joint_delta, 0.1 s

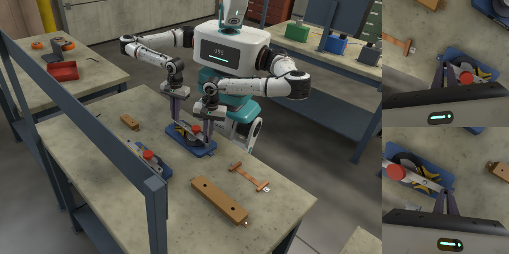R joints 90 32 -91 120 90 -89 -98, 355 -88 75, 0 0 -100, 11 -99 0, 8. L joints 103 35 -106 113 96 -78 99, 402 123 74, 0 0 -100, 39 -92 0, 9. Torso joints 374. Base. Camera 1233 588 862, -66 -44 -61, -58 82 3

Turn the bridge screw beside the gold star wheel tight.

R495498505499498496785492 L495504507504496496217491 B500500500
